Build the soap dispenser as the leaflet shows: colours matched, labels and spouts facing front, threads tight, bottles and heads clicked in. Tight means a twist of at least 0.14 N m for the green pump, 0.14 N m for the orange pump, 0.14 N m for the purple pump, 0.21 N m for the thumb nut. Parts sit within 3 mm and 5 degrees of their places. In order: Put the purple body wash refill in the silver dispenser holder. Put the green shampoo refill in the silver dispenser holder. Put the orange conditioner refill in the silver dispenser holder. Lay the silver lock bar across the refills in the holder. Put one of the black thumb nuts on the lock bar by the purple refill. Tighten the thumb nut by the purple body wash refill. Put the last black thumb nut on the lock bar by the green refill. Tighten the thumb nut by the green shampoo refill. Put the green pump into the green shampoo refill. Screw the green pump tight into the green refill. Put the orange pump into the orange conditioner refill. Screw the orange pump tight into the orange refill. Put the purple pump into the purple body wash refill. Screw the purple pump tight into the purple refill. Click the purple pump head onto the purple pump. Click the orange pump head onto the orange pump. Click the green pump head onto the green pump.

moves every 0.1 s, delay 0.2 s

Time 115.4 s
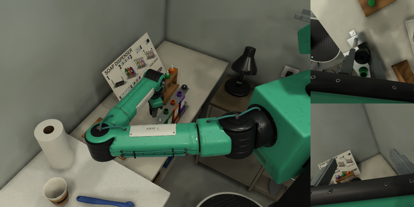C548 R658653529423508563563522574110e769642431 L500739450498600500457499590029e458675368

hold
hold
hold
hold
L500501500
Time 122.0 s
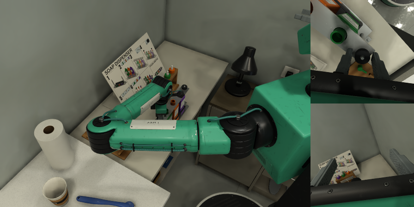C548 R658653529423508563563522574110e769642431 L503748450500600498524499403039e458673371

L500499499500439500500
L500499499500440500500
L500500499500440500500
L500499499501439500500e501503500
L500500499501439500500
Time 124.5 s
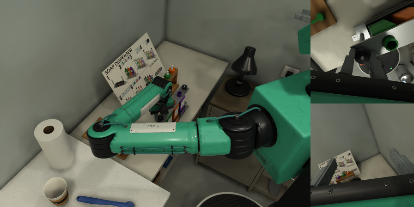C548 R658653529423508563563522574110e769642431 L503749450500600499598500520028e458675370

L501500500500560500500
L501500500500561500500
L501500500500561500500
L501500499500561500500e499495502
L501500499500561500500
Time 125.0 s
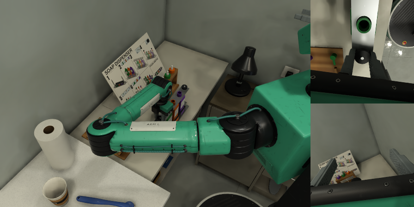C548 R658653529423508563563522574110e769642431 L503749450500600499563499422028e458674371

L501500499500560500500
L501500499500560500500
L501500499500561500500e500495504
L501500499500561500500
L501500499500561500500
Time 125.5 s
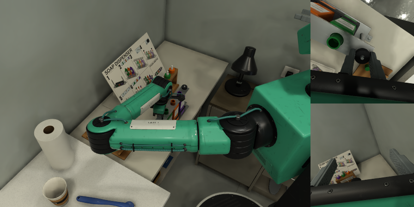C548 R658653529423508563563522574110e769642431 L503749450499600499460499408028e458672372

L501500499500561500500
L501500499500560500500e500497502
L501500499500561500500
L501500499500557500500
L500500499500536500500
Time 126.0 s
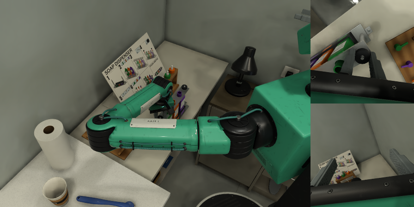C548 R658653529423508563563522574110e769642431 L503749450499600500400499493028e458670372

L500500499500514500500
hold
hold
L500500499500476500512e500499502
L500500499500451500500
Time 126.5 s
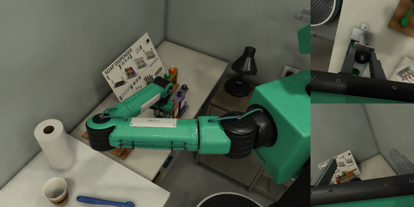C548 R658653529423508563563522574110e769642431 L503749450499600500407499536028e458670372

L500499499500440500500
L500499498500440500500
L500499498501440500500e500502499
L500499499501439500500
L500499499500439500500
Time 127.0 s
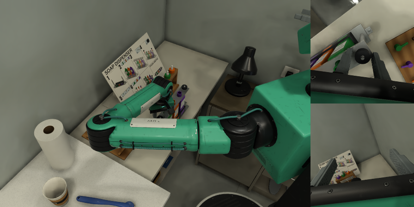C548 R658653529423508563563522574110e769642431 L503749450499600499413498452040e458671372

L500500499500440500500
L500500499501440500500e500502499
L500499499501439500500
L501499499500439499500
L501500499500440499500
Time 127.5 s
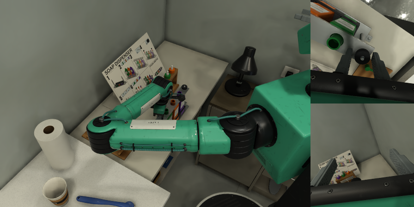C548 R658653529423508563563522574110e769642431 L503749450499600499503499400040e458673371

L500499499500440500500e500502500
L500499499500439501500
L500499499501439500500
L501500499501439500500
L500500498500440500500e500502499
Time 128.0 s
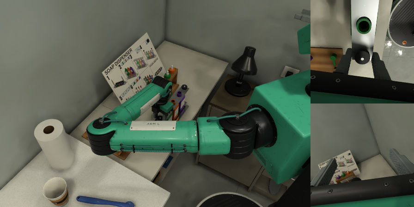C548 R658653529423508563563522574110e769642431 L503749450500600498590499456040e458675371

L500499499500440500500
L500499500500440500500
L500500499500439500500
L500499499501439500500e501503500
L500499499500439500500
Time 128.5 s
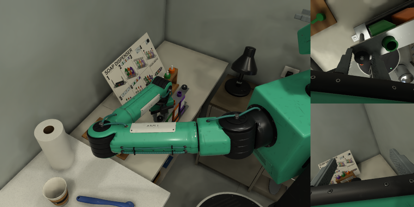C548 R658653529423508563563522574110e769642431 L503749450500600499581500559040e458677370

L500499499500440500500
L500500499500440500500
L500500499500439500500e500503499
L500499499500447500460
L500499499500488500500
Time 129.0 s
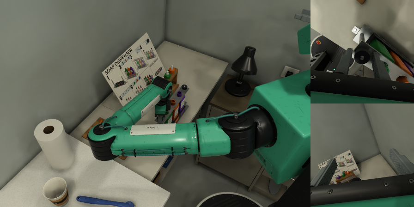C548 R658653529423508563563522574110e769642431 L503749450500600500484500599040e459679369

L500500499500533500500
L500500499500556500500e499495502
L500500499500560500500
L500500499500560500500
L500500499500561500500
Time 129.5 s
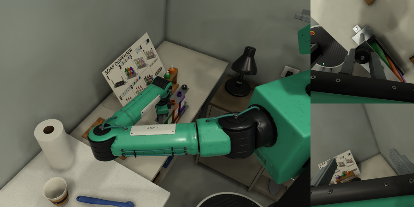C548 R658653529423508563563522574110e769643431 L503749450500600500507500600028e459678369

L500500499500561500500e500495504
L500500499500560500500
L500500500500561500500
L500500500500561500500
L500500500500561500500e500496505
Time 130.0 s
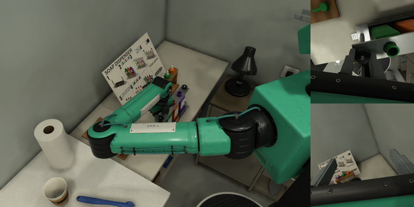C548 R658653529423508563563522574110e769642431 L503749450500600499591500541028e458676370

L500500499500561500500
L501500499500561500500
L501500499500561500500
L501500499500560500500e500496504
L501500499500560500500
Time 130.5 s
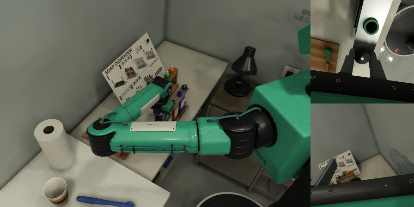C548 R658653529423508563563522574110e769642431 L503749450500600498578499437028e458674371

L501500499500561500500
L501500499500561500500
L501500499500561500500e500495504
L501500499500560500500
L501500499500561500500
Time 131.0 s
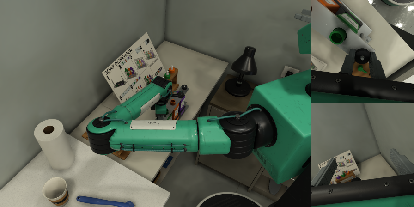C548 R658653529423508563563522574110e769642431 L503749450499600499481499402028e458672372

L501500499500560500500
L501500499500560500500e499495501
L501500499500561500500
L501500499500561500500
L501500499500557500500
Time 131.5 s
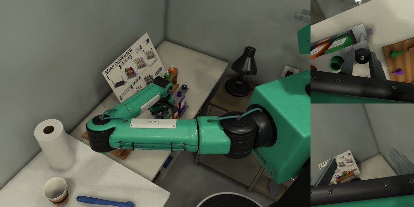C548 R658653529423508563563522574110e769642431 L503749450499600500404499472028e458670372

L500500499500537500500
hold
hold
hold
L500500499500476500512e500499502
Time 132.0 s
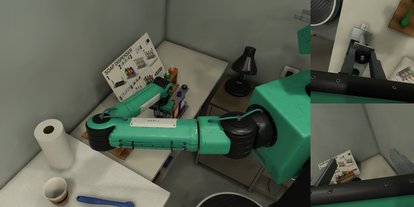C548 R658653529423508563563522574110e769642431 L503749450499600500407499536028e458670372

L500500499500452500500
L500500499500440500500
L500499499500439500500
L500499499500439500500e500502501
L500499499500440500500
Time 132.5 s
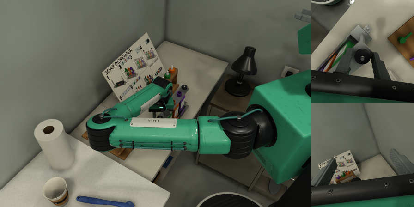C548 R658653529423508563563522574110e769642431 L503749450499600499404499472040e458671372

L500499499501439500500
L501500498501439500500
L500500498500439500500e500503499
L500499499500440500500
L500499499501440500500
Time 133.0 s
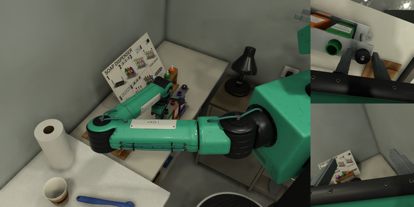C548 R658653529423508563563522574110e769642431 L503749450499600499481499402040e458673372

L501500499501440500500
L500499499501439500500e500502499
L500499499500439500500
L500499499500440500500
L500500499500440500500
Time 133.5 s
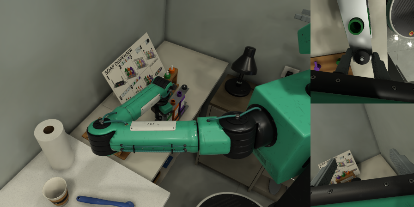C548 R658653529423508563563522574110e769642431 L503749450500600499578500438040e458674371

L500500499501440500500e500502498
L500499499501439500500
L500499499501439500500
L500500499500439500500
L500500499500440500500e501503502
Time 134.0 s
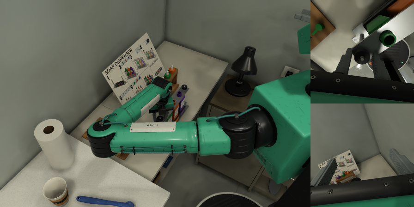C548 R658653529423508563563522574110e769642431 L503749450500600499591500541040e458676370

L500499500500440500500
L501499499501440500500
L501499499501439500500
L500499499500439500500e500503500
L500499499500447499460
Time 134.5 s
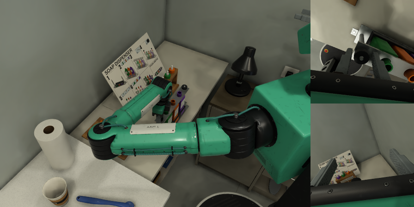C548 R658653529423508563563522574110e769642431 L503749450500600500507500600040e459679369

L500500499500488500500
L500500499500532500500
L500500499500556500500e499495502
L500500499500561500500
L499500499500561500500
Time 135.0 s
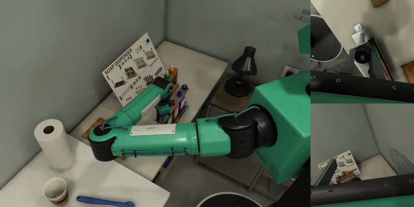C548 R658653529423508563563522574110e769642431 L503749450500600500484500599028e459678369

L499500500500561500500
L500500500500561500500e499494503
L500500499500561500500
L500500499500560500500
L500500499500560500500
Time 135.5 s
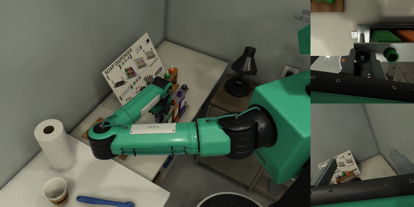C548 R658653529423508563563522574110e769642431 L503749450500600499581500559027e458676370

L500500499500561500500
L500500499500561500500e500495505
L501500499500561500500
L501500499500560500500
L501500499500560500500
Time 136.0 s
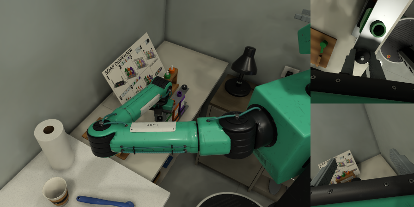C548 R658653529423508563563522574110e769642431 L503749450500600499590499456027e458674371

L501500499500561500500e500496504
L501500499500561500500
L501500499500561500500
L501500499500561500500
L501500499500561500500e500495504
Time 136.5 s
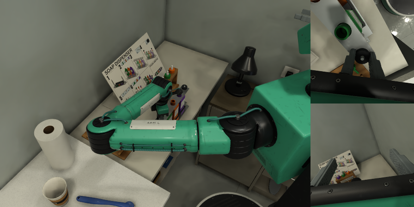C548 R658653529423508563563522574110e769642431 L503749450499600498502498400027e458672372

L501500499500560500500
L501500499500560500500
L501500499500560500500
L501500499500561500500
L501500499500561500500e499495501
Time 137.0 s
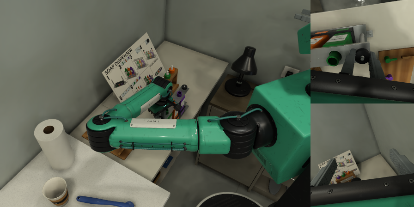C548 R658653529423508563563522574110e769642431 L503749450499600499412499452027e458671372

L501500499500557500500
L500500499500537500500
hold
hold
L500500499500500500500
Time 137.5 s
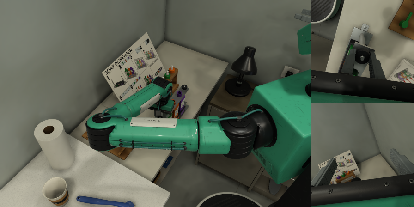C548 R658653529423508563563522574110e769642431 L503749450499600500407499536027e458669372

hold
L500500499500496500513
L500500499500475500500
L500500499500453500500
L500500499500441500500e500502501
L500499499500438500500
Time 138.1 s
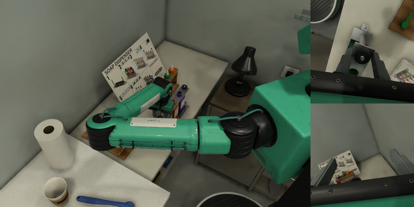C548 R658653529423508563563522574110e769642431 L503749450499600499401499514040e458670372

L500499499501438500500
L501499499501438500500
L500499499500438500500e500501501
L500500499500439500500
L500499499500439500500
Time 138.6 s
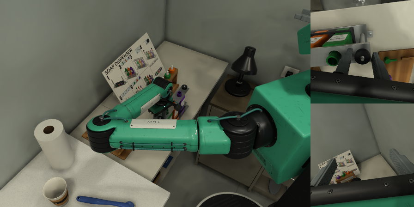C548 R658653529423508563563522574110e769642431 L503749450499600499443499418040e458672372

L501500498500438500500
L500499499501438500500
L500500499501438500500e500503498
L500499499501438500500
L500499499500438500500
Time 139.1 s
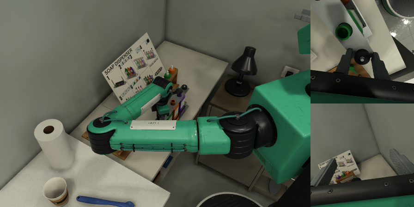C548 R658653529423508563563522574110e769642431 L503749450499600499548499412040e458674371

L500499499500439500500e500503499
L500499499500439500500
L500499499501439500500
L500500499501438500500
L500500499500438500500e500502500
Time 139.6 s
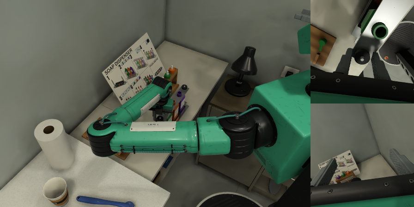C548 R658653529423508563563522574110e769642431 L503749450500600499600500504040e458676370

L501500499500438500500
L501499500500438500500
L500499499500447500460
L500499499500488500500
L500500498500533500500e500496503
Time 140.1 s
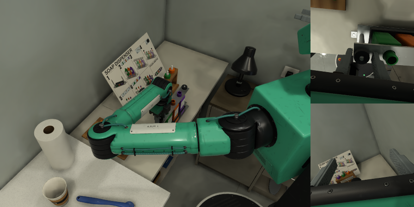C548 R658653529423508563563522574110e769642431 L503749450500600500541500591040e459678370

L501500499500557500500
L501500499500562500500
L501500499500562500500
L501500499500562500500e499494503
L501500499500562500500
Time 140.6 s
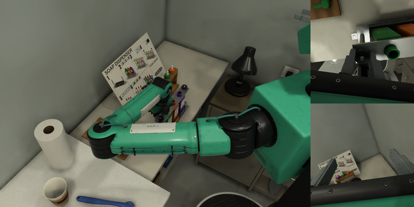C548 R658653529423508563563522574110e769642431 L503749450500600499588500547027e458676370

L500500499500562500500
L500500499500562500500
L500500499500562500500
L500500499500562500500e500495504
L500500499500562500500
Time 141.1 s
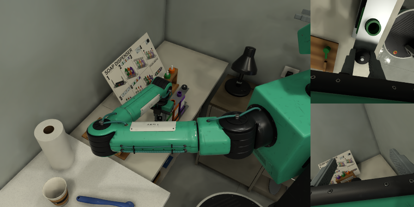C548 R658653529423508563563522574110e769642431 L503749450500600499581499441027e458674371

L500500499500562500500
L500500499500562501500
L500500499500561501500e500496504
L500500499500559500500
L500500499500550500500
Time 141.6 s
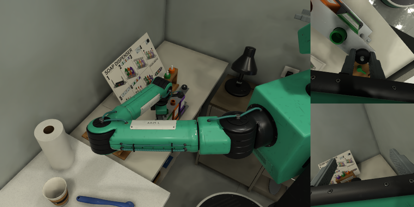C548 R658653529423508563563522574110e769642431 L503750450499600499483499402027e458672372

L500500499500537500500
L500500499500520500500
L500500499500508500500
hold
hold
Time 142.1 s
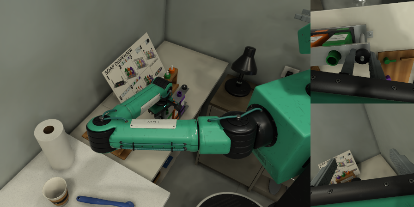C548 R658653529423508563563522574110e769642431 L503750450499600499426499432027e458672372

L500500499500512500500
L500500499500522500500
L500500499500518500500
hold
hold
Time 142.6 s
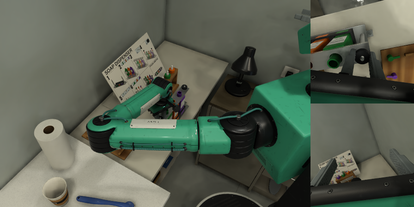C548 R658653529423508563563522574110e769642431 L503750450499600499415499447027e458671372

hold
L501500499500502501513
hold
L500500499500501500500
hold
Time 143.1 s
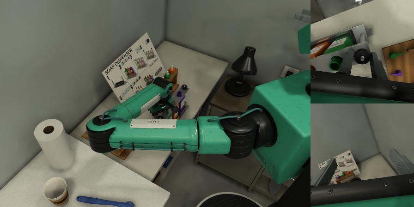C548 R658653529423508563563522574110e769642431 L503750450499600499413499450040e458671372

hold
hold
hold
L501485501500499500500e499491502
L501471506500495500503
L503468524500481500500
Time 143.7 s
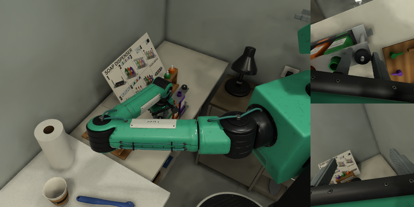C548 R658653529423508563563522574110e769642431 L503748450499600499414499450040e458670372

L507476543500467500500
L509485557500458500500
L509492563500454500504
L509495564500453500500e518503558
L509495562501452500500e522503557
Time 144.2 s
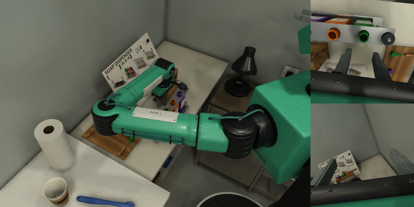C548 R658653529423508563563522574110e769642431 L506737473499600498455498411047e461669392

L509494562501452501500e525503554
L509495562501452501505e529502554
L509496563501453501500
L508496563501453500500
L508497561502454500500
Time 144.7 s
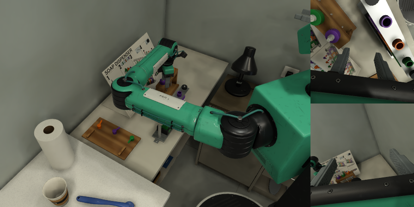C548 R658653529423508563563522574110e769642431 L511735506500600497539498408052e475670421

L507499556502457501500
L505507539501470501500
L502514520501484501500
L498512506501494501500
hold
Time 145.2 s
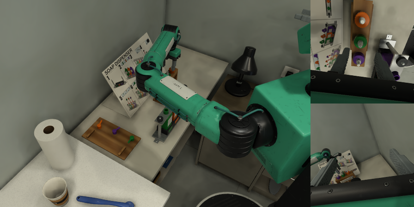C548 R658653529423508563563522574110e769642431 L515737530501600498585498448052e492672440

L498500498501500500500
hold
L500501498
L500509498501500500500
L499519498
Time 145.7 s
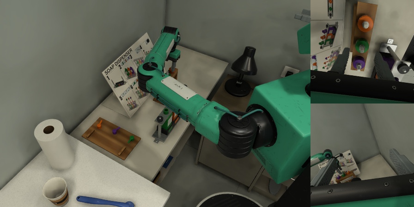C548 R658653529423508563563522574110e769642431 L514739530500600498586499449052e493673440

L499525498501500500500
L499525498
L499521498
L500514499
L500507499
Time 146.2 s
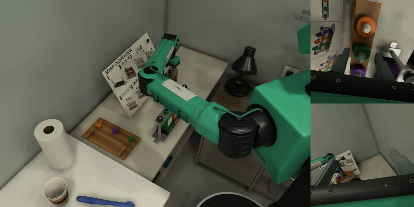C548 R658653529423508563563522574110e769642431 L514751530500600499586499449052e494679440

hold
hold
L500499498501500500460
L500499498500500500460
L499499498500500500461
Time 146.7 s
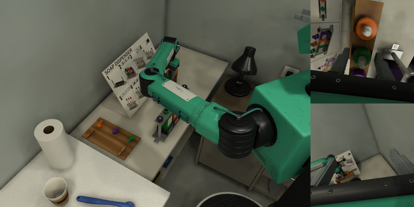C548 R658653529423508563563522574110e769642431 L514753530500600500586500449039e494680440

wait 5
L499499498
hold
hold
L499485498
L499469498
L499451498
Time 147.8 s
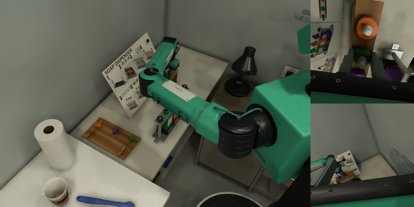C548 R658653529423508563563522574110e769642431 L514751530500600500586500449033e494679440

L500442497
L500436497
L500438493500498500500
L498447478500491500500
L498461460499483500500
